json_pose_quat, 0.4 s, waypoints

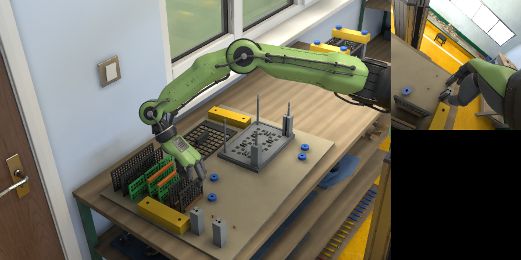R 434 -503 187, 1 1 -100, -3 100 1, 39, tips 15 20 124, 24 74 125, 7 74 125, -10 40 66. Base. Camera 1185 211 1037, -62 -56 -55, -64 76 -6
{"arm": {"position": [0.434, -0.503, 0.187], "rotation": [0.005, -0.014, 1.000, 0.005], "gripper": 0.039, "thumb": [0.015, 0.020, 0.124], "index": [0.024, 0.074, 0.125], "middle": [0.007, 0.074, 0.125], "ring": [-0.010, 0.040, 0.066]}, "base": [0.000, 0.000, 0.000]}

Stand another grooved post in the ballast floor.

{"arm": {"position": [0.453, -0.468, 0.193], "rotation": [0.001, -0.019, 1.000, 0.000], "gripper": 0.044, "thumb": [0.015, 0.017, 0.124], "index": [0.024, 0.076, 0.125], "middle": [0.007, 0.076, 0.125], "ring": [-0.010, 0.040, 0.065]}}
